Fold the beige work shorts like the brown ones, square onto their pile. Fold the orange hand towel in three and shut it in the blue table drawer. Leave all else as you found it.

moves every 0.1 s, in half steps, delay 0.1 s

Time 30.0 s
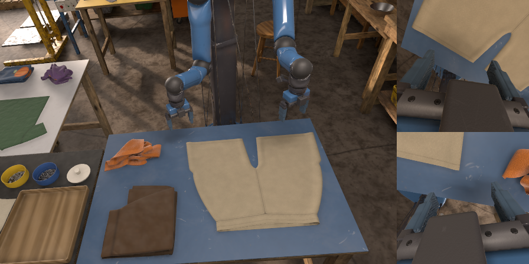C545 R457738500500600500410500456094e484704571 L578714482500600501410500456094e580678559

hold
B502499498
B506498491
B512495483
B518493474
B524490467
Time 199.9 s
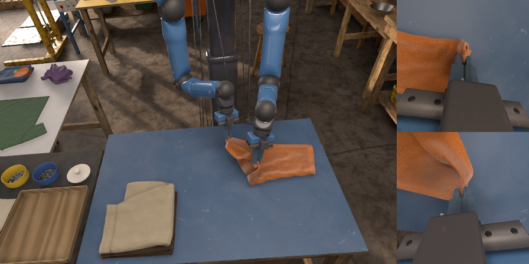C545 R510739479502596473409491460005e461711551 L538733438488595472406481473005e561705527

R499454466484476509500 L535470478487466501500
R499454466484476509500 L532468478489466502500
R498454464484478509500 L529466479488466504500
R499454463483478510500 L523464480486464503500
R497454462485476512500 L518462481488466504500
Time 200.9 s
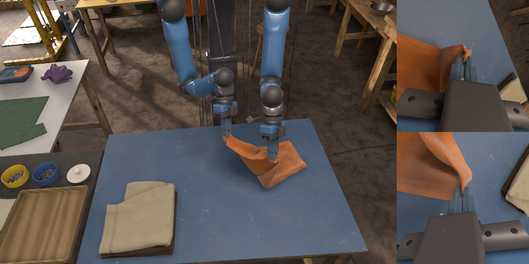C545 R508713457501586449436461434005e470709537 L550713426501586448437460434005e561704524

R484452445487480513500 L507450483488482514500
R482450444487482513500 L505450482487482513500
R481450443487482513500 L505448482487480513500
R482450442488482514500 L504448483488480514500
R483450443487482515500 L504448483488482514500
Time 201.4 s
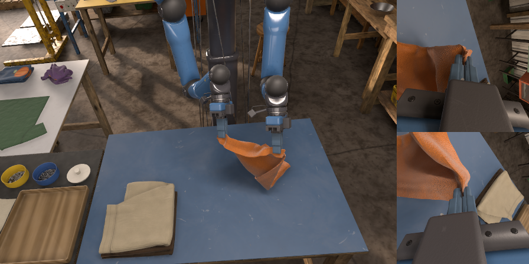C545 R504701443501580440452448429005e473707529 L552701422500580440453447430005e561702520

R484450445485482514500 L505448482487482513500
R483452447487482513500 L504450481487482513500
R485452451487482513500 L501450481487482513500
R488452453487482513500 L501450481489482512500
R490454454490486510500 L501452481490486510500
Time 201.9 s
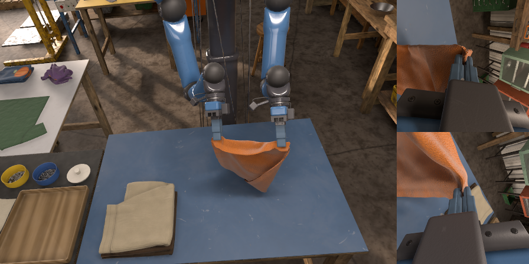C545 R499686426502572431474434430005e475701516 L552686416502572430475433430005e560699513

R490454457492490509500 L501454481492492509500
R492454458493492507500 L499454480493494507500
R494454459493494507500 L499454480493494507500
R493454461493494507500 L499456480493494507500
R491454463490494508500 L499456480493494507500
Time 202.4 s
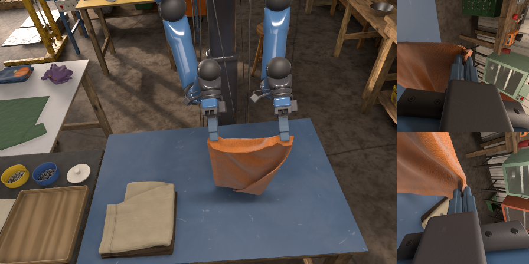C545 R497675415503568427484428433005e477696506 L552674411503567426484427433005e559695507

R493454464490494508500 L497456479493494507500
R493456464493494507500 L496456481493492507500
R495456465493494507500 L495456479493492507500
R495456465493494507500 L496456478493494507500
R495456468493492507500 L496456478493494507500
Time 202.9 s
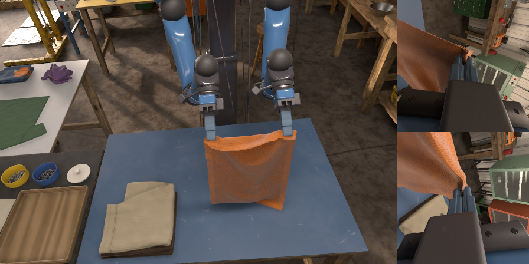C545 R495663405503563422493422437005e478689496 L552662405503563422494422437005e557689499

R494456469493492507500 L493456478492494509500
R496456471492494509500 L493456478492494509500
R498460474493494507500 L494460481493494507500
R498476484495496504500 L495476489495496504500
L498490496
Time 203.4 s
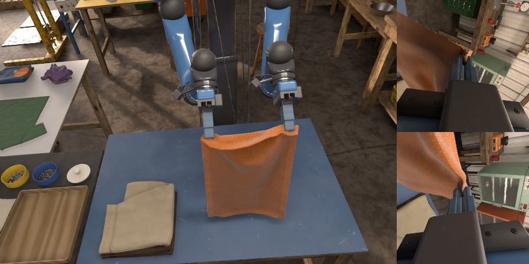C545 R494651396504558419502419442005e478682488 L550651399504558418503418442005e556682492

hold
hold
hold
hold
R502498501 L502500501
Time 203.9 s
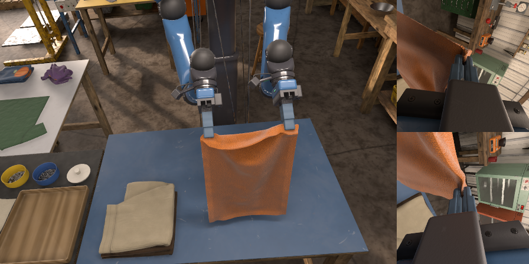C545 R494650395504557418503418443005e478681488 L550649398504557418503418443005e555681492

hold
hold
L501498503
hold
hold
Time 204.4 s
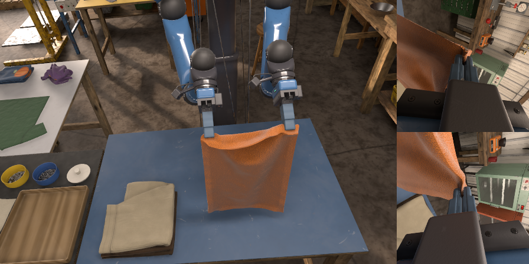C545 R494650395504557418502418443005e478681488 L550649398504557418503418443005e555681492

hold
hold
hold
hold
hold
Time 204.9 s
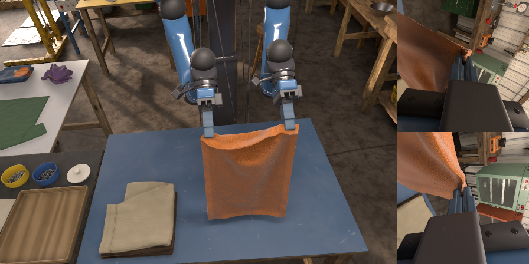C545 R494650395504557418502418443005e478681488 L550650398504557418503418443005e555681492

hold
hold
hold
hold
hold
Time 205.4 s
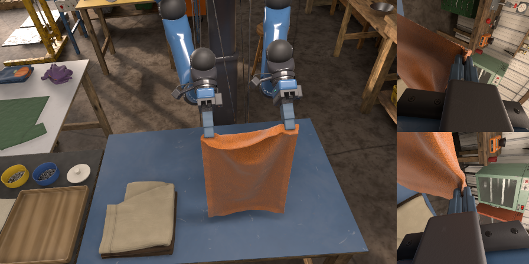C545 R494650395504557418502418443005e478681488 L550650398504557418503418443005e555681492

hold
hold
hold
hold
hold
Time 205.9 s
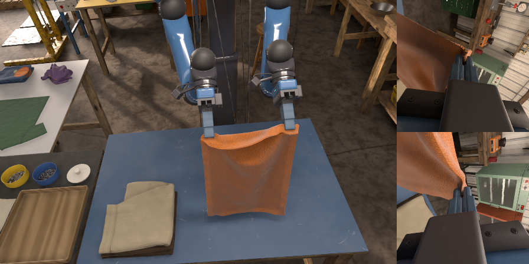C545 R494650395504557418502418443005e478681488 L550649398504557418503418443005e555681492

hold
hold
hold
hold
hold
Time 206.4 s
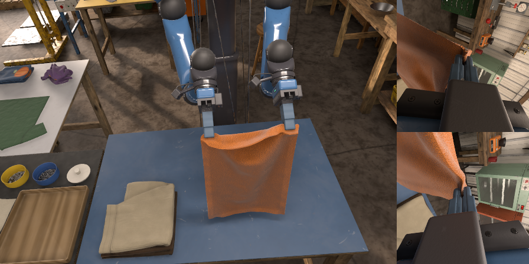C545 R494650395504557418502418443005e478681488 L550650398504557418503418443005e555681492

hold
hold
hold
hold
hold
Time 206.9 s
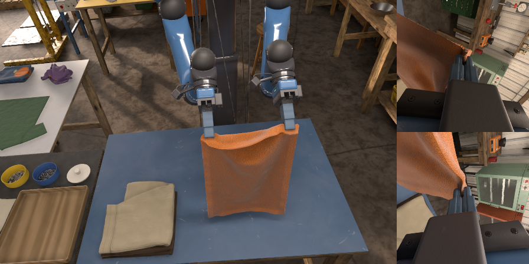C545 R494650395504557418502418443005e478681488 L550650398504557418503418443005e555681492

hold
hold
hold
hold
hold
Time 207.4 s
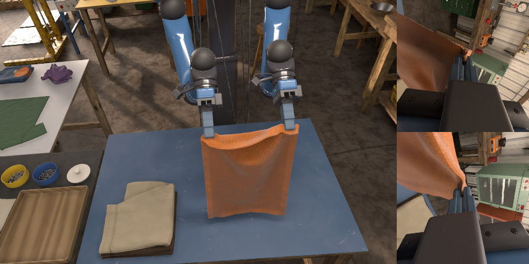C545 R494650395504557418502418443005e478681488 L550650398504557418503418443005e555681492

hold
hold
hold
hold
R499512509 L499514509
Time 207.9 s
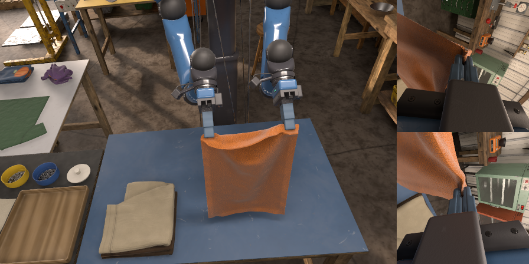C545 R494650395504557418502418443005e478681488 L550650398504557418503418443005e555681492

R499524516502500501500 L499528516503500499500
R500530522 L498532521
R498530525502498501500 L498532525503498499500
R497534529503498502500 L499534530504498501500
R498536535506500502500 L498536535506500502500
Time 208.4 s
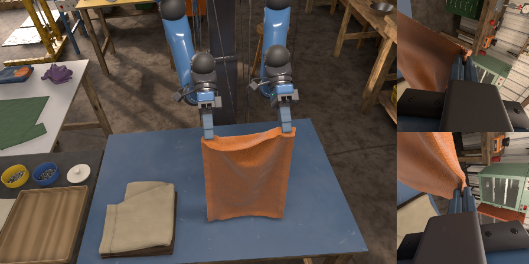C545 R493657400504559419503419441005e477686493 L549657403505559419503419441005e555686497

R500536539506500502500 L497536539506500502500
R498536542506500502500 L498538542507500500500
R498538542506500502500 L498538542507500500500
R497536539507500500500 L497534539504500501500
R497534537507500500500 L499532538506500502500
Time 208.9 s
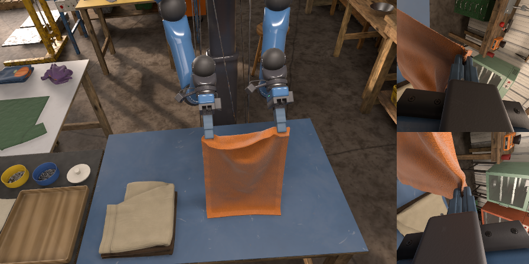C545 R493669412504564423503423436005e475695503 L549669415504564423503423437005e556695508

R498532535506500502500 L499532533507500500500
R499532533506500502500 L499532530507498500500
R499530530507498500500 L499530530507498500500
R498528528507498500500 L499530530507500500500
R499524526507500500500 L496526527506500502500
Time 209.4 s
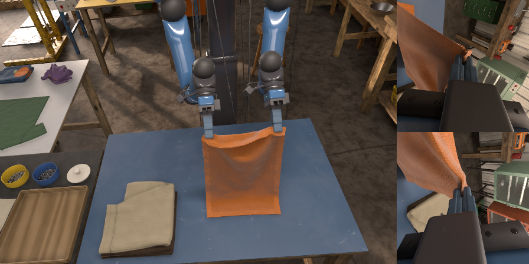C545 R492677421504568427504427432005e473700511 L549677424504568427504427432005e557700516

R500516517 L499516516504500501500
hold
hold
hold
hold
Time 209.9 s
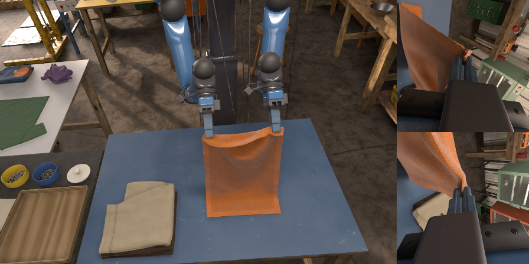C545 R492679423504569428504428431005e473701513 L548680426504570428504428431005e557701517

hold
L499498502
B498500500
B488500500
B473500500
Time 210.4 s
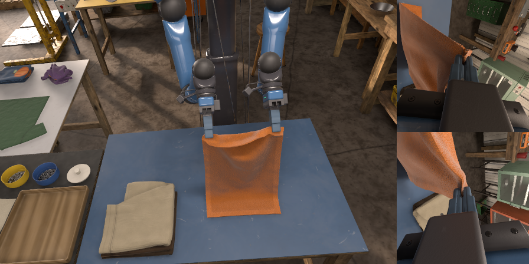C545 R492680423504569428504428431005e473701513 L548680426504570428504428430005e557701517

B459500501
B451500501
B451500501
B460500500
B476500500
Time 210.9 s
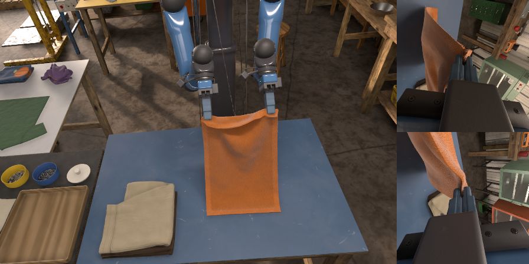C545 R491678449504569428504428431005e472701534 L547678452504569428504428431005e556701539

hold
hold
hold
hold
hold
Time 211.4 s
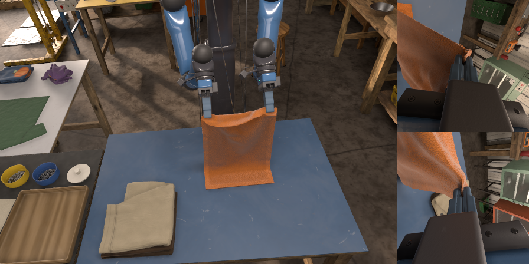C545 R491680448504570429504429430005e472701540 L547681451504570429504429430005e556701545

hold
hold
hold
hold
R500504493
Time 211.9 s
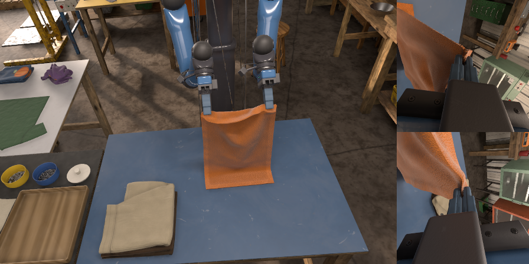C545 R491679451504569428504428431005e472701540 L547679454504569428504428431005e556701545

B500500500
hold
hold
hold
hold
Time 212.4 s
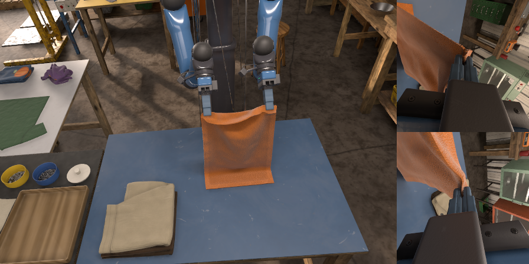C545 R491679451504569428504428431005e472701540 L547679454504569428504428431005e556701545

hold
hold
hold
hold
hold
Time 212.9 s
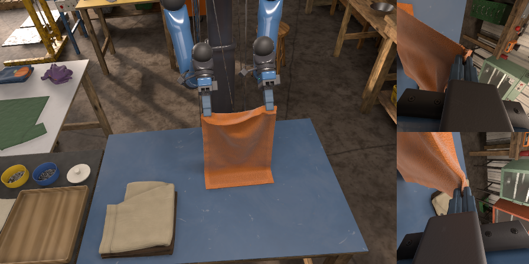C545 R491679451504569428504428431005e472701540 L547679454504570428504428431005e556701545

hold
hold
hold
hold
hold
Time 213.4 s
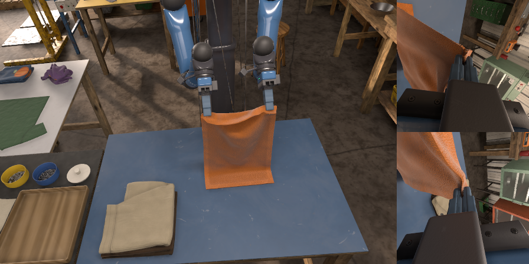C545 R491679450504569428504428431005e472701540 L547679454504570428504428431005e556701545

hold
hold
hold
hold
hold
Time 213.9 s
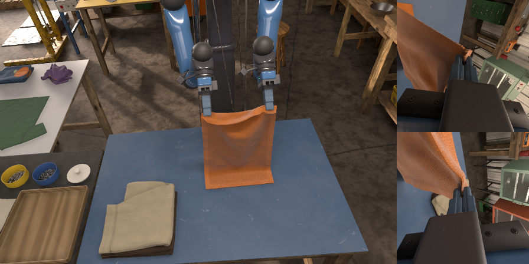C545 R491679451504569428504428431005e472701540 L547679454504570428504428431005e556701545

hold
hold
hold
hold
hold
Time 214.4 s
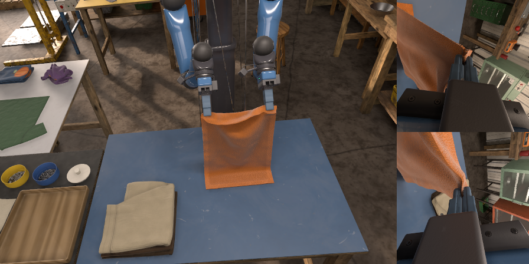C545 R491679451504569428504428431005e472701540 L547679454504570428504428431005e556701545

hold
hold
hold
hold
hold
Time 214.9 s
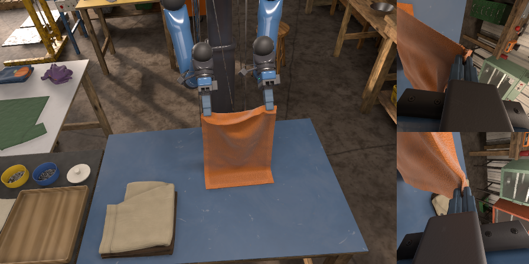C545 R491679451504569428504428431005e472701540 L547679454504570428504428431005e556701545

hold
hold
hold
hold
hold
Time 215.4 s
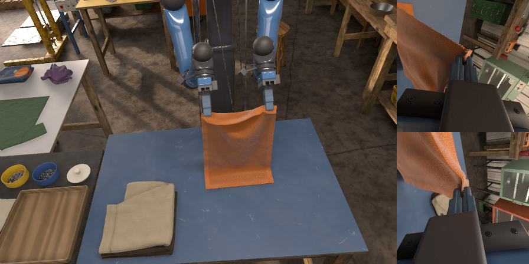C545 R491679451504569428504428431005e472701540 L547679454504570428504428431005e556701545

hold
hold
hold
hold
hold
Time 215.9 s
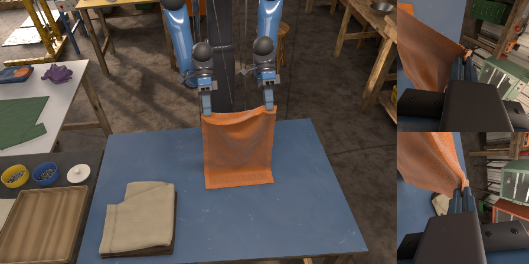C545 R491679451504569428504428431005e472701540 L547679454504570428504428431005e556701545

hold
R496514517504500501500 L505514518504500501500
R490530532507500500500 L509530533507500500500
R489538541507500500500 L509538540507500500500
R490540544509500501500 L507540543509500501500
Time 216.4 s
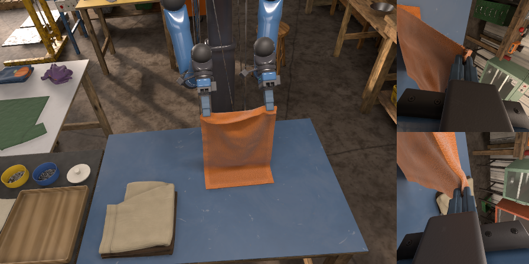C545 R489685456504572431504431428005e470703546 L549685459504572431504431428005e558703551

R492544548509500501500 L505544547509500501500
R493548549509500501500 L503548548509500501500
R495552550512500501500 L500550550510500500500
R496554553512500501500 L497554554512500501500
R496558560513500502500 L497558558513500502500
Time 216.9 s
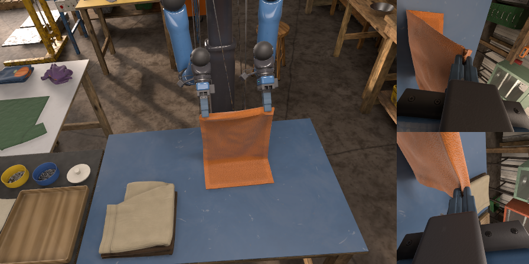C545 R488697468503577437504437423005e466707557 L549697471503577436504436423005e560707562

R496560563513500502500 L498560564513500502500
R496560563513500502500 L498562564513500499500
R496562563514500500500 L496562563513500499500
R496560563514500500500 L497560561513500502500
R496558560514500500500 L498558559513500502500
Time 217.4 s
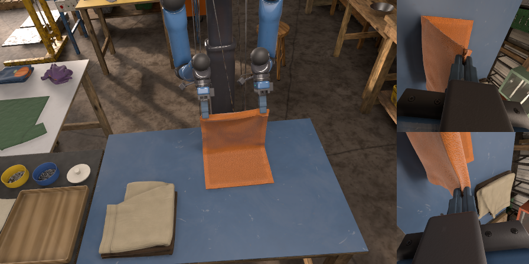C545 R487714485503584446505446416005e460711575 L548714488503584446504446416005e564711581

R497558558514500500500 L498558559514500500500
R497558558513500502500 L497558558516500501500
R496556555513500502500 L496556555516500501500
R497552551516500501500 L498552552514500500500
R496550548516500501500 L498548549514500500500
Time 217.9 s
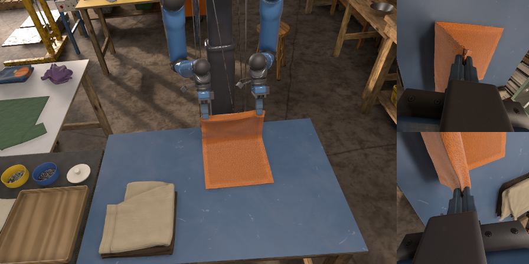C545 R486731502502591458505458409005e452710592 L547731506502591459505459409005e570710599

R496546545514500500500 L498546545514500500500
R499542538514500500500 L499544538514500500500
R498540528516500501500 L498540528513500502500
R499536516513500502500 L500536514513500502500
R499532504512500501500 L501532506513500502500
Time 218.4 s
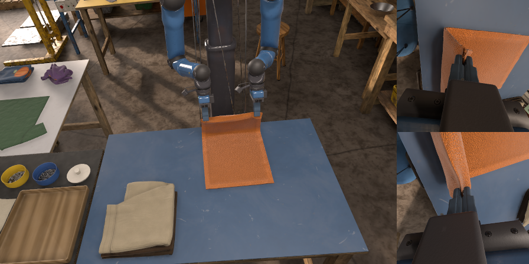C545 R486742511502595470505470405005e449709596 L547742515502595469505469405005e573708604

R500530500512500501500 L500528500513500502500
R498528499513500502500 L501526498513500499500
R500526490513500502500 L501528491512500501500
R501528481512500501500 L502530479512500501500
R501530470512500501500 L501530470512500501500
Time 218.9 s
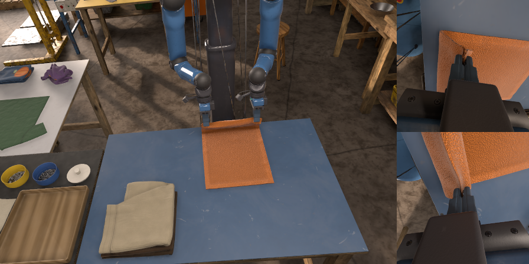C545 R486750510501598480506480402005e451710593 L547750513501598480505480402005e570709600

R501530462512500501500 L501528462512500501500
R501530462512500501500 L503530461512500501500
R500530464512502501500 L503532463512500501500
R501530467512500501500 L503530468510500500500
R501530470512500501500 L501528470510500500500
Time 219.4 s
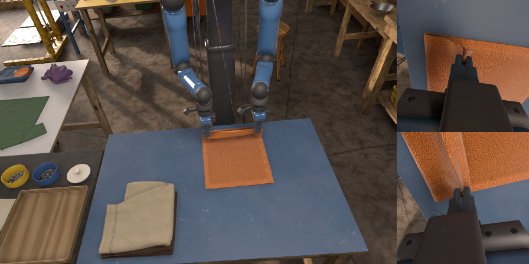C545 R486759500501600491505491401005e457711581 L547759503500600491505491400005e566711587

R501528474509500501500 L502526472510500500500
R501524477507500500500 L501524477507500500500
R501522481507500500500 L501524481507500500500
R500520486506500502500 L503520485507500500500
R500512493504500501500 L501510491
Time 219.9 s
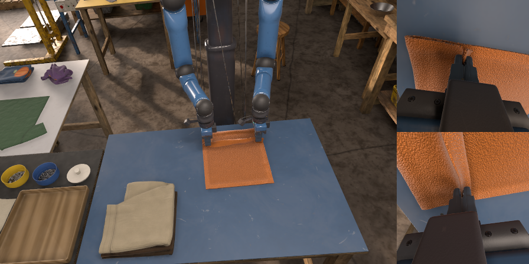C545 R487767493500600500506500400005e461710569 L548767496500600500505500400005e563710575

R499502497
hold
hold
L502500501
R500500500
R500500500500500500511 L500500500500500500511
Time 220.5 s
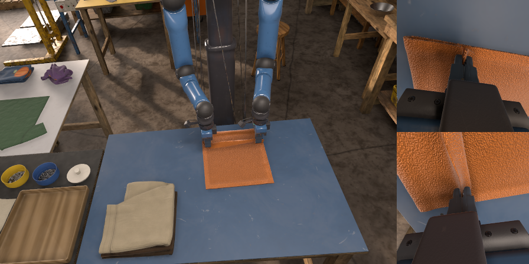C545 R487767493500600500505500400005e461710569 L548767496500600500505500400005e563710574

R500500500499500502500 L502502501
R500502500501502503525 L502502501500500500525
R499502497 L501504498
R499504494500500500539 L500504493500500500524
R500504490 L500504490
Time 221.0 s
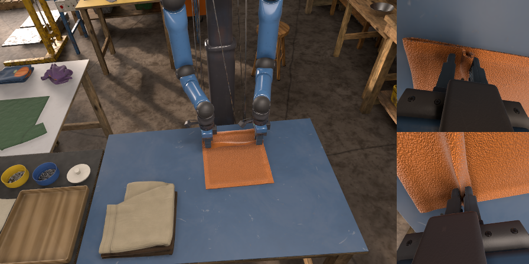C545 R487767493499600500505500400017e462710568 L548768496500600500505500400030e563710574

R501504488500500500527 L501502488500500500514
R502502487 L500502486
R501502484500500500508 L501502484500500500509
R501500481 L501500484
R501500484 L501500484
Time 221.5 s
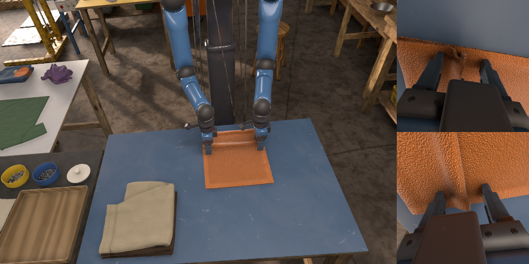C545 R487768489499600500505500400066e462709565 L548768492500600500505500400066e563710571

R501498484 L500500483
R501496484 L501496484
R500490486 L503490485
R500480486 L500480486
R501468484497500501500 L501468484497500501500
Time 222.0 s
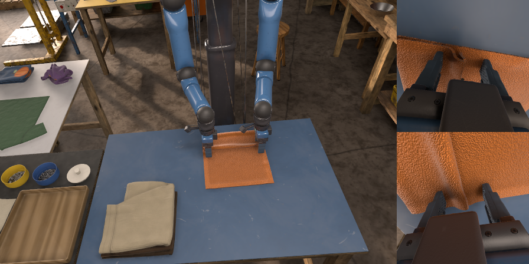C545 R487767484499600500505500400066e464708560 L548767488500600500505500400066e562709566

R502460482496500499500 L501460481496500499500
R502458479496500499500 L501458481496498499500
R501460474496500499495 L500460476496498499494
R501470470496500499500 L501468470496500499500
R500478464494500501490 L504476462493502500489
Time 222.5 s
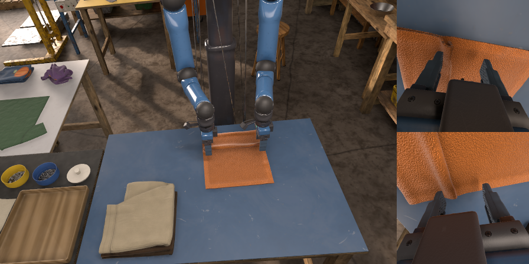C545 R487757479500600496505496400066e465708557 L549757483500600497506497400066e562708563

R502480458494500501500 L503482456493500500500
R504484452493500500495 L502484451493500500495
R504488445494500498500 L503488446494500498500
R502492448496500499500 L503492449496500499500
R501496470 L501496470
